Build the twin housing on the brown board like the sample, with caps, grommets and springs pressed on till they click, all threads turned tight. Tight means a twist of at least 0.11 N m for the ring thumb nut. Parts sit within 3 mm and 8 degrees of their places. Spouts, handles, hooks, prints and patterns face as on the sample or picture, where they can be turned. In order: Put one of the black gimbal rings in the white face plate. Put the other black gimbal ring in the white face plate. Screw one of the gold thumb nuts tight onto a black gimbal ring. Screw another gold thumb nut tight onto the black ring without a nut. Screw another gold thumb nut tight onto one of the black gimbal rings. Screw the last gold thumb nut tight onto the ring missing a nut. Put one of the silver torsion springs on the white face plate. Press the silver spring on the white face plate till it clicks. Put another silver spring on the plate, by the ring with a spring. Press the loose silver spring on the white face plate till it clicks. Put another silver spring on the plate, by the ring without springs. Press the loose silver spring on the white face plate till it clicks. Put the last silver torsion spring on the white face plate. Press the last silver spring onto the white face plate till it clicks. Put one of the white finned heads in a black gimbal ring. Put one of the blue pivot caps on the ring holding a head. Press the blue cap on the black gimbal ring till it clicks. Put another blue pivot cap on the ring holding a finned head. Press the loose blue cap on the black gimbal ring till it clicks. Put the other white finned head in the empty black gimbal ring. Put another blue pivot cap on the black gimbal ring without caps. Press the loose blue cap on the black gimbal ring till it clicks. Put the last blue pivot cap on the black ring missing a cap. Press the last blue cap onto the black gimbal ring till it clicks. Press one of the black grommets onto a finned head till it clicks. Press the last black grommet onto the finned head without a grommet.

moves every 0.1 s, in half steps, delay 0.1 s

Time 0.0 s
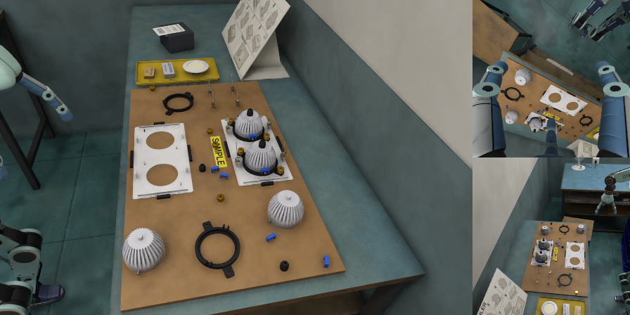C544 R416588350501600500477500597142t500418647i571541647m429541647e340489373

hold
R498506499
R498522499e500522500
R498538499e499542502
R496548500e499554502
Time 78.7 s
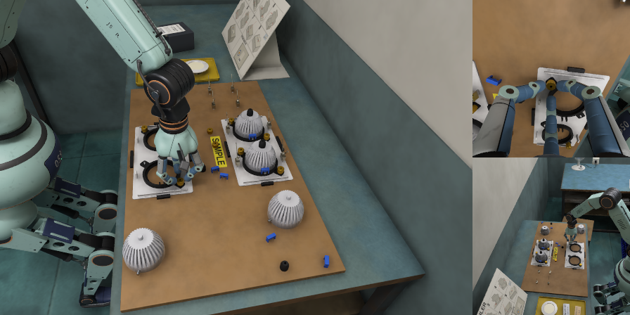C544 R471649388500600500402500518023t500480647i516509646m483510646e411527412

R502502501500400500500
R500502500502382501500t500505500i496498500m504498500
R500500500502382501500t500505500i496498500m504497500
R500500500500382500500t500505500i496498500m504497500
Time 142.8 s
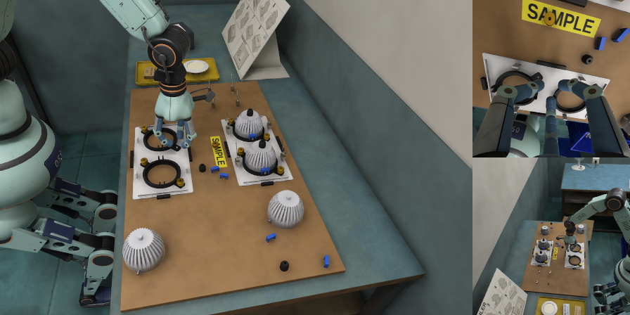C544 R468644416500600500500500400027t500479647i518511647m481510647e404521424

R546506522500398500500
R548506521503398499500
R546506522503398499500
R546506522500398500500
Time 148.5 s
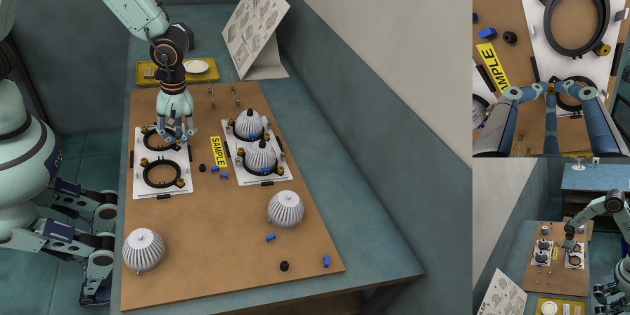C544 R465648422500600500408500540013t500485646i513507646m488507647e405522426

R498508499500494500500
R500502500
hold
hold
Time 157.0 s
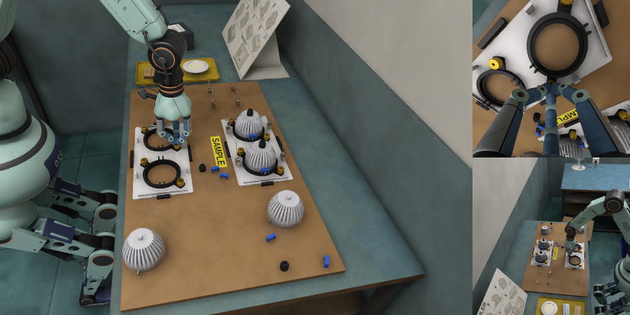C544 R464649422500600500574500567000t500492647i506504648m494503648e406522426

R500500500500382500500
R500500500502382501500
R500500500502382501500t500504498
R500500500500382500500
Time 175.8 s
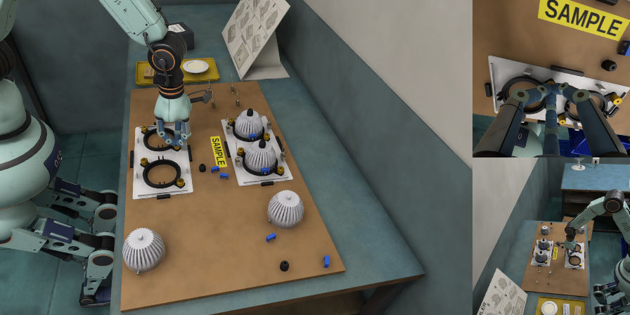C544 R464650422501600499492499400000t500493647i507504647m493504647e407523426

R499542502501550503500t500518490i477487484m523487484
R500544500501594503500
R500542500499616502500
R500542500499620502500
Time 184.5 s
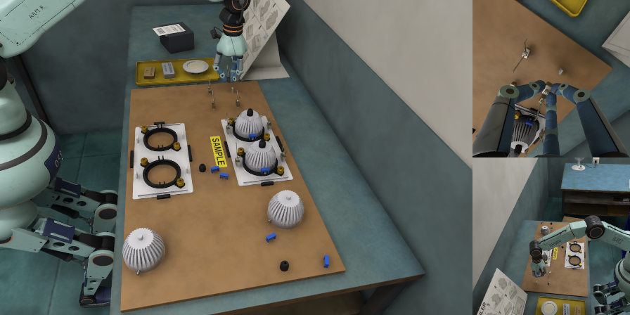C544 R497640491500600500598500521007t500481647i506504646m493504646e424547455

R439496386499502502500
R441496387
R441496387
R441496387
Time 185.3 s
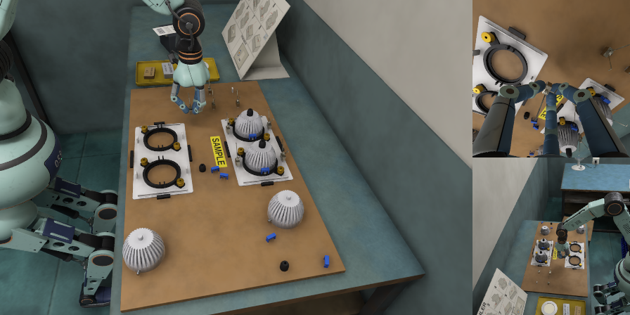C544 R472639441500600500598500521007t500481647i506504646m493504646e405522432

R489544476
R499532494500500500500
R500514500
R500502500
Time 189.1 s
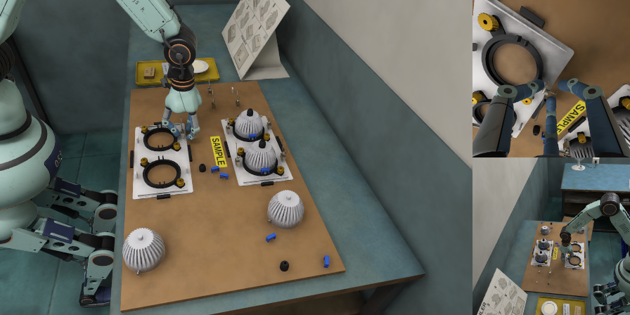C544 R468652434498600500598502521027t500478647i518511647m482511647e410526431

R500476500
R502470501
R502476501
R500488500
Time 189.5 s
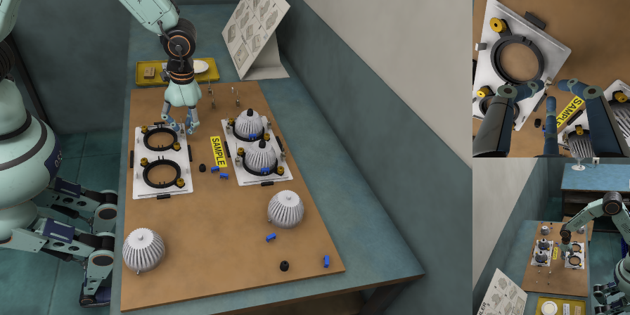C544 R468646434498600500598502521027t500478647i518511647m482510647e407523430

R500498500
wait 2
Rt500505500i495497500m504498500
hold
Rt500505500m504497500
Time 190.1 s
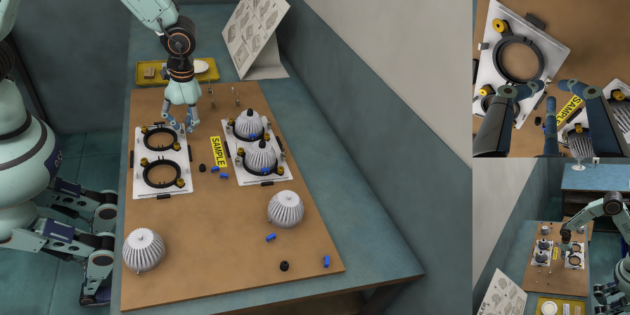C544 R468646434498600500598502521025t500479647i518510647m482510647e407523430

Rt500505500i495497500m504497500
Rt500505500i495497500m504497500
R498500499501500498500t500505500i495497500m505498500
Rt500505500i495497500m505498500
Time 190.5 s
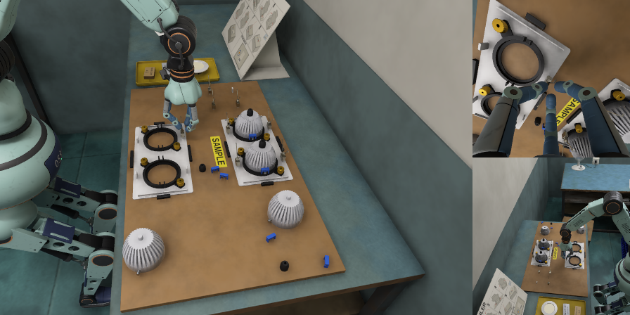C544 R468646434498600500598502521011t500487647i511506647m488507647e407523430

Rt500505500i495497500m505498500
R500500500498502499500t500505500i495497500m505497500
Rt500505500m505497500
R500504500501500498500t500505498i493496496m507496497
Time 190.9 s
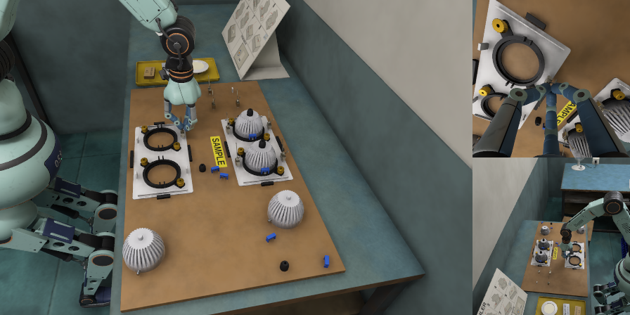C544 R468646434499600500598501520001t500492647i507504648m492505647e406523430

R500508500t500511494i485491490m514492491
R500514500t500505497i492495496m506496496
R500522500t500505498
R502528501t500506497i490494494m508495495
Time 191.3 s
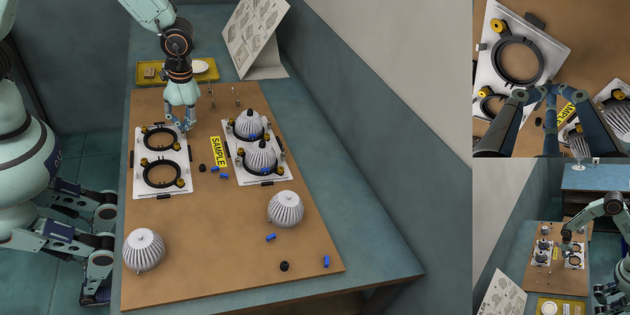C544 R468647434500600500598500520000t500493646i506503647m494504647e407523430

R503532499i490494494
R504538500t500505498
R504540500t500504499i491494495
R506540502
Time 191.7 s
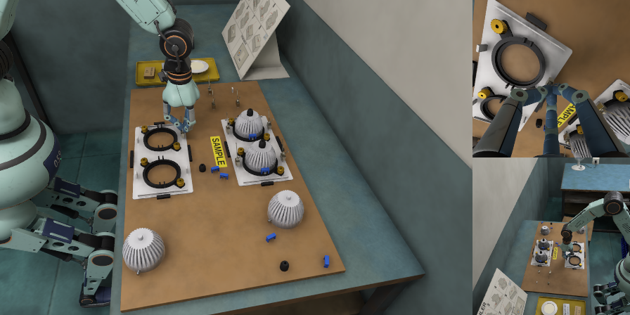C544 R467648434500600500598500520000t500495644i505505648m494505647e407524430

R506538502
R506524502
R508510503t500504500i490493494
R506498502
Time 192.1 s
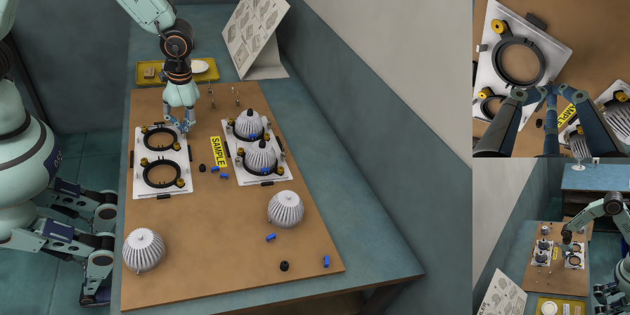C544 R468647434500600500598500520000t500494645i506504648m493505647e407524430

R504490500
R502482501m509495495
R500478500t500507497i490493494m510494495
R500484500t500508497i488493493m511494494
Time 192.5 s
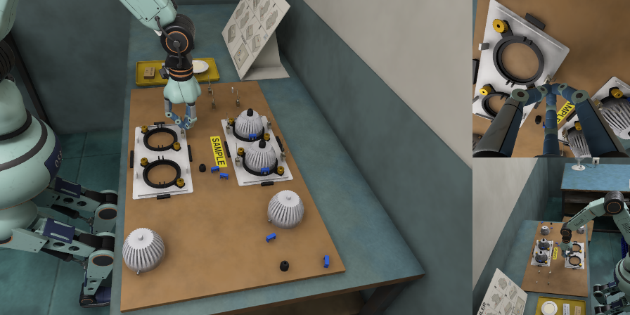C544 R468644434500600500598500520000t500494646i506504648m493504647e405522430

R500490500t500509496i487492492m512493493
Rt500510495i486491491m513492492
Rt500504498i493495496m506496497
Rt500503498i494496496m505497497
hold
R500498500t500503498
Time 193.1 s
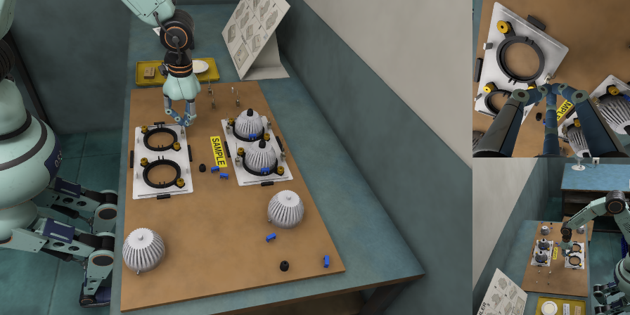C544 R468643434500600500598500520000t500493647i506504648m493504648e404521430

R500484500t500498499i499499498m501499498
R502470508t500489500i508505499m493504499
R512470545t500484500i514508499m487507499
R521480584t500486500m487507500
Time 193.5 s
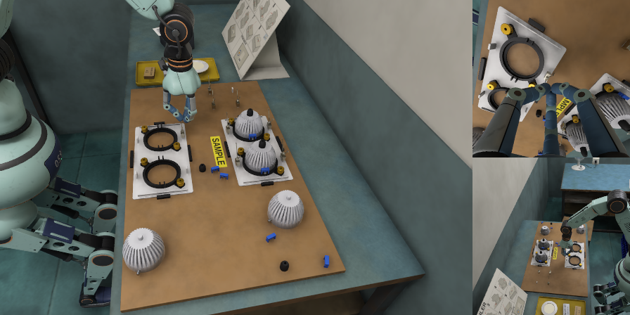C544 R469638436500600500598500520006t500488646i509505647m491505646e402520430

R528494610t500492500m491505500
R530504621
R530508625500498500500i501500500m499501500
R532508626
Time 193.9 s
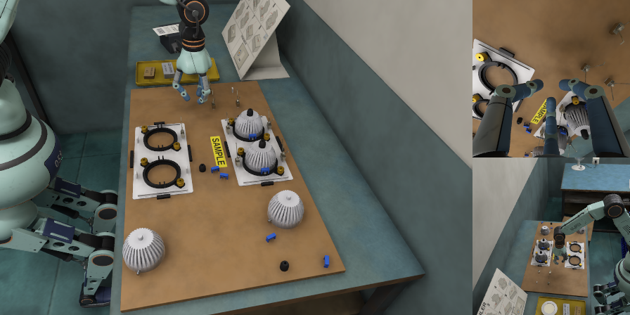C544 R474637460500600500598500520030t500477646i520512647m480511646e406524438

R532508626
R530512621
R526530606
R520548581
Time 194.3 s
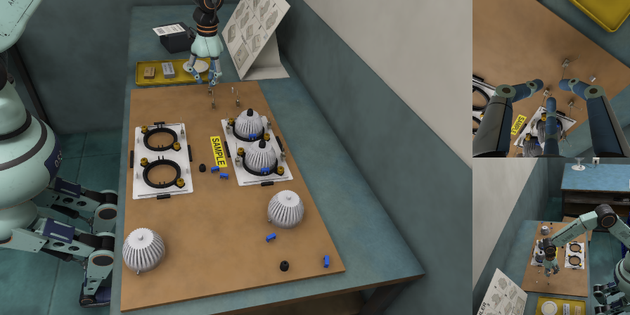C544 R481640487500600499598501521030t500477646i520511647m480512646e413533450

R510552544
R504542512
R501522498
hold
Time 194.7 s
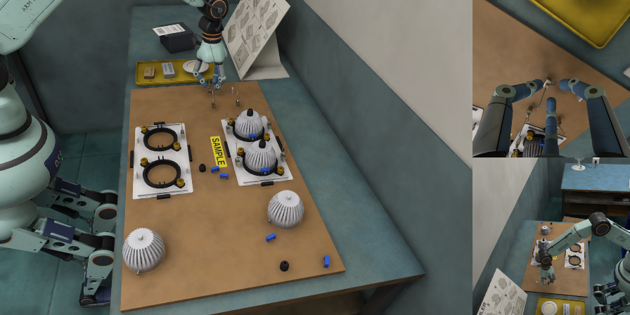C544 R483649496500600500598500521030t500477646i520511647m480512646e419542457

hold
hold
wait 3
R499508502
R497516501
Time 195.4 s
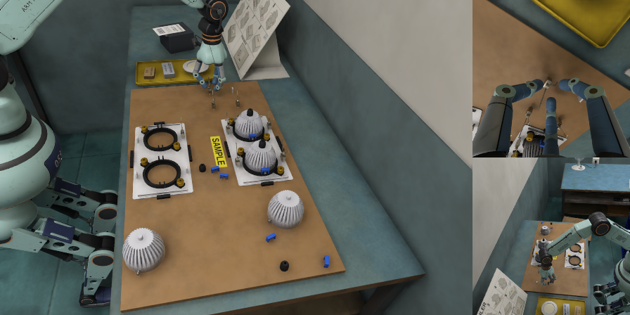C544 R483650496500600500598500521030t500477646i520511647m480512646e419543457

R498520499
R500518500
R500510500
hold
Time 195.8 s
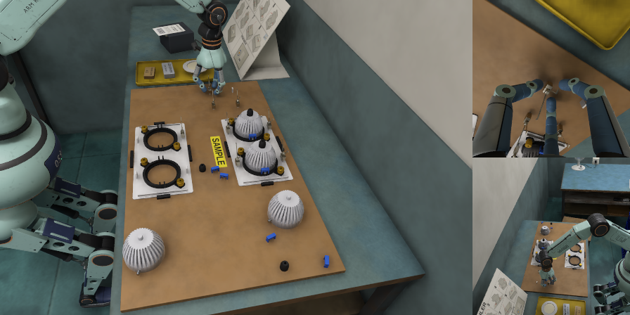C544 R483654495500600500598500521030t500477646i520511647m480512646e420544458

hold
Rt500505500i496497500m504498500
hold
Ri495497500m504498500
Rt500505500i495498500m504497500
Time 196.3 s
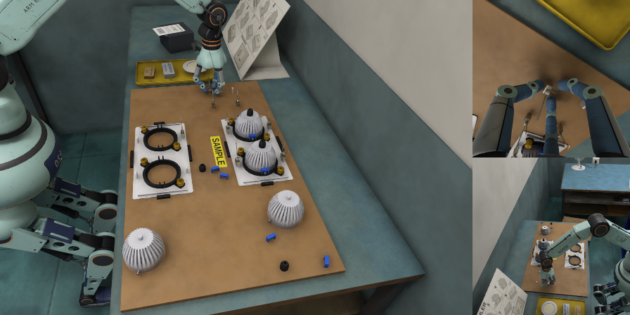C544 R483654495500600500598500521025t500480646i518510647m482510647e420544458

Rt500505500i495498500m504497500
Rt500501500i495497500m504497500
Rt500499500i495497500m504498500
Ri495497500m504498500
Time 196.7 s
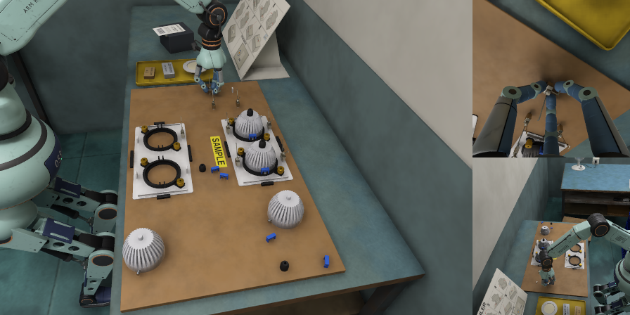C544 R482653495500600500598500521015t500482647i512507647m487507647e420544458

Ri495497500m505498500
Ri495497500m505497500
Ri499499499m505497500
Rm505497500
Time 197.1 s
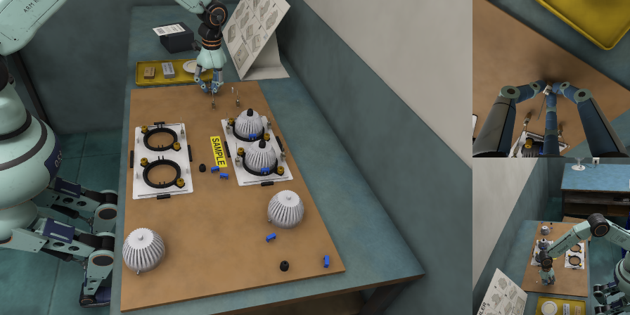C544 R483654495500600500598500521009t500481647i507505648m492505647e420544458

Rt500505498i495497497m503498498
Rt500506498i493496497m503498497
Rm503497496
Rm504497497
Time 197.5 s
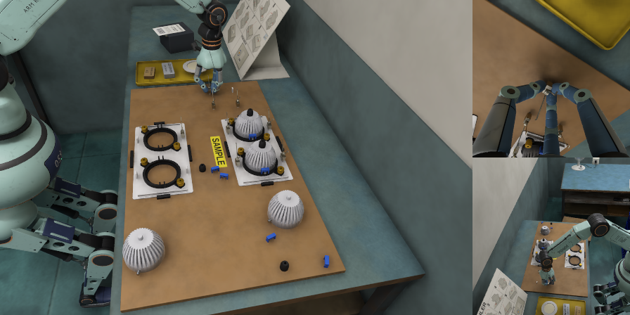C544 R483654495500600500598500521007t500482647i507504647m493505647e420544458

hold
hold
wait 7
R500496500
R500492500
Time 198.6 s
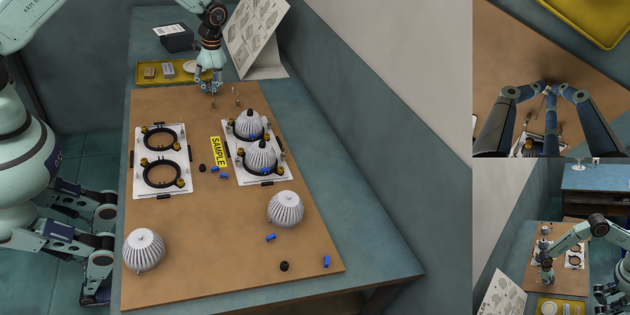C544 R483654495500600500598500521007t500482647i506504647m492504647e420544458

R500486500
R500480500
R500472500
R495466492
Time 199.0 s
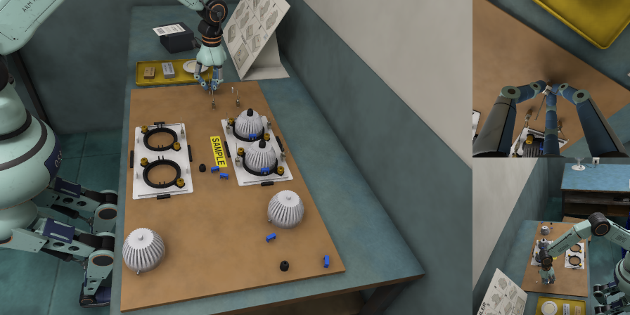C544 R483651495500600500598500521007t500482647i506504647m492504647e419542457

R476468463
R452476430
R437488408
R432498398
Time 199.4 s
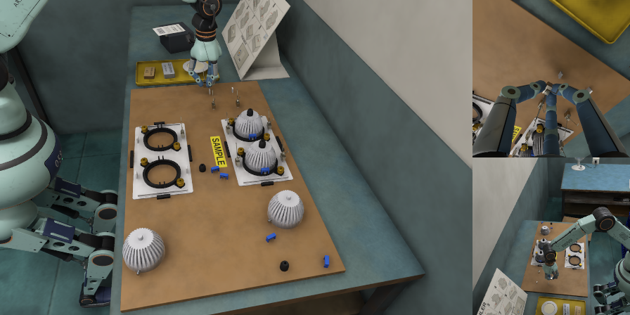C544 R476644485500600500598500521007t500482647i506504647m492504647e411531449

R429502394
R428502393
R429502394
R429502394
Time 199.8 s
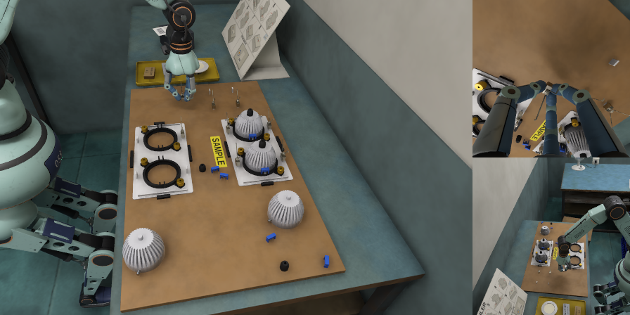C544 R460644462501600501598499521007t500482647i506504647m492504647e400520438

R428502396
R430504397499502502500
R436506403
R441508413
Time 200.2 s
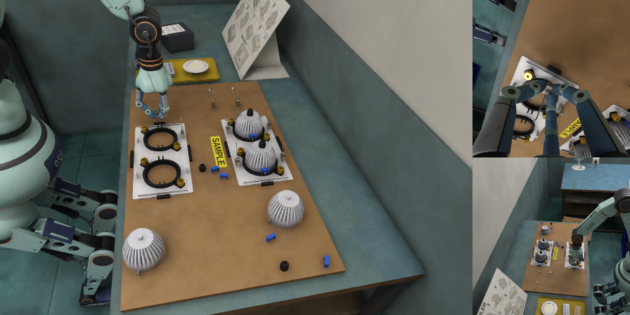C544 R447645442500600501598499520007t500482647i506504647m492504647e392515432

R461516442
R480520471
R495516490
hold
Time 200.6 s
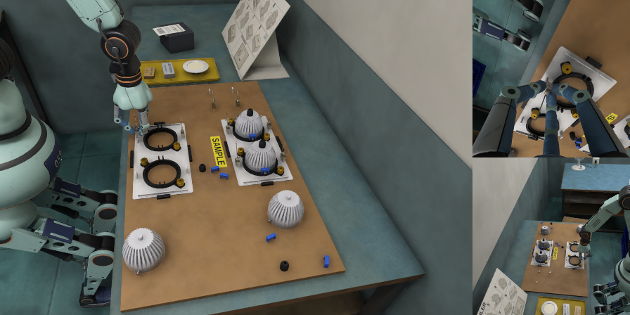C544 R438648428500600501598500520007t500482647i506504647m492504647e389513428

hold
hold
hold
hold
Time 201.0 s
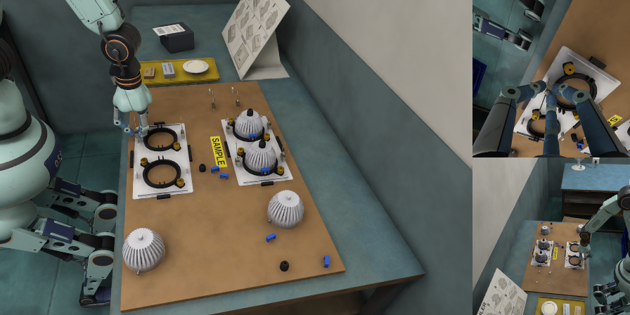C544 R438649428500600500598500520007t500482647i506504647m492504647e390514428

hold
R498500499500498500500
R498500499499496502500
R500502500499496502500
R500504500
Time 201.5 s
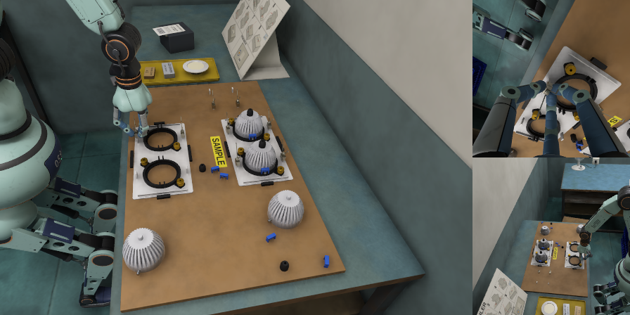C544 R437649428499600500598501522007t500482647i506504647m492504647e390514428

R500506500
R500508500
R500510500
R500508500
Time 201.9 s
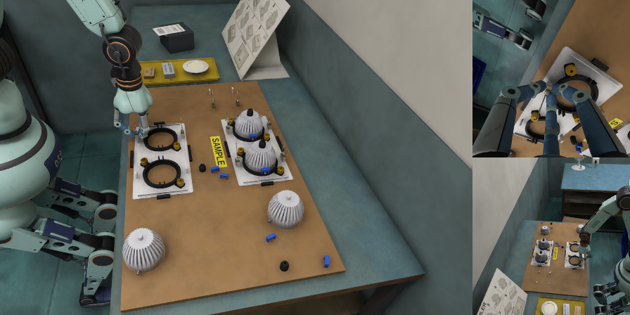C544 R437650428499600499597501522007t500482647i506504647m492504647e391514428

R500508500
R500508500
hold
hold
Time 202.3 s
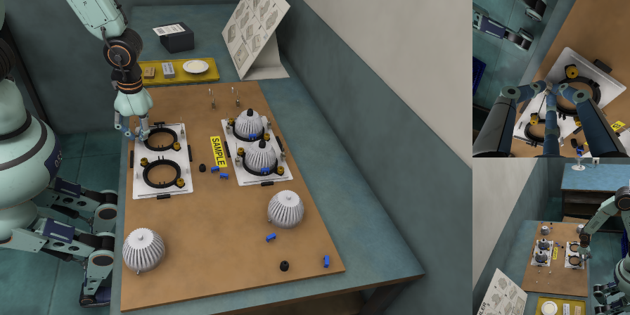C544 R437652428499600500597501522007t500482647i506504647m492504647e393515428

hold
Rt500502499i498498499m502499499
Rt500499500i500499500m501500500
Rt500498500i502501500m498501500
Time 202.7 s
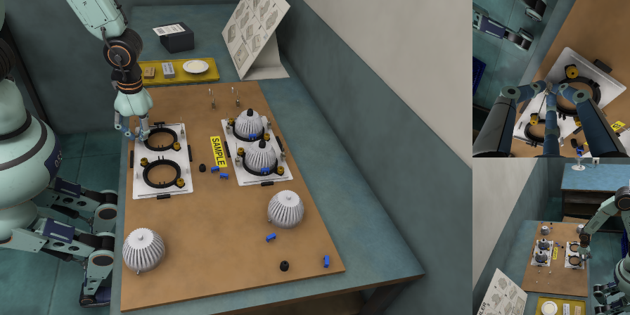C544 R437652428499600500597501522007t500482647i506505647m492505647e393515428

Rt500496500i504502500m496502500
Rt500492500i512507500m490506500
Rt500493500i512506500
Rt500499500
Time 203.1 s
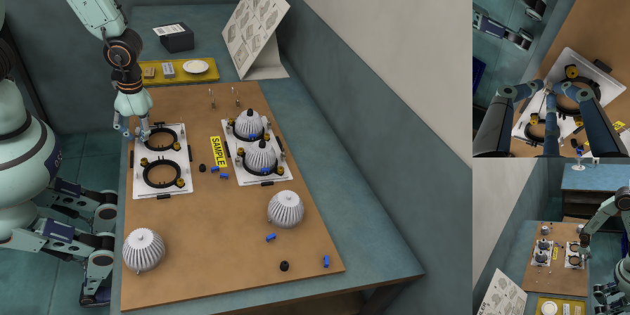C544 R437652428499600500597501522020t500476647i512508647m487508647e393515428

Rt500504500i504502500
hold
hold
hold
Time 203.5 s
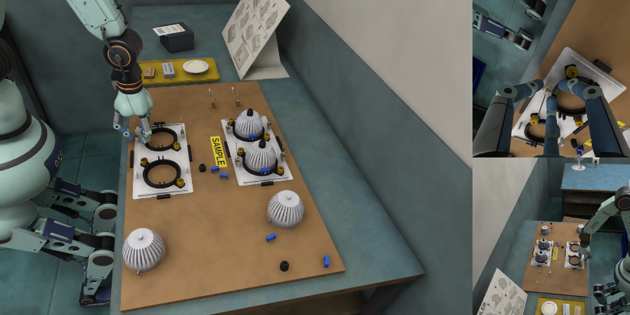C544 R437652428499600500597501522027t500478647i518511647m482511647e393515428

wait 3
R500494500
R500484500
R500476500
R500472500
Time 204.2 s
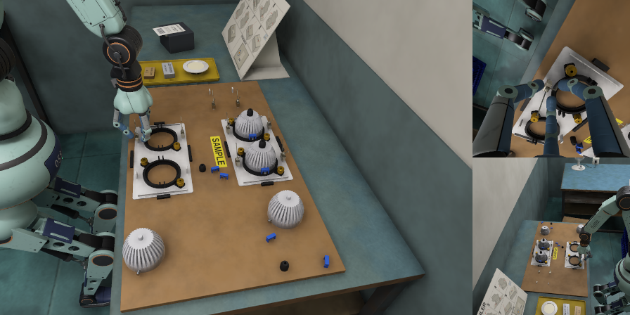C544 R437650428499600500597501522027t500478647i518511647m482511647e391514428

R500476500
hold
R500498500
hold
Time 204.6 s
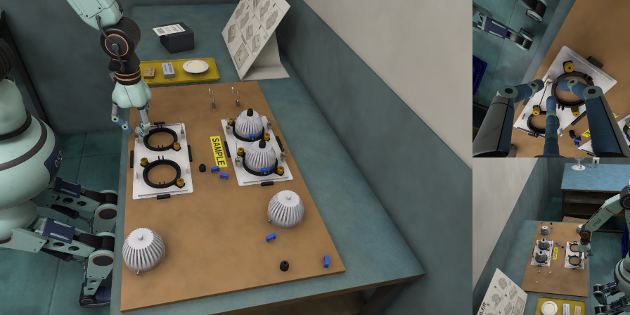C544 R437646428499600500597501522027t500478647i518511647m482511647e387513428

hold
Rt500506500i495497500m505497500
hold
Rt500507499i495496499
Rt500507499i495496499m505497499
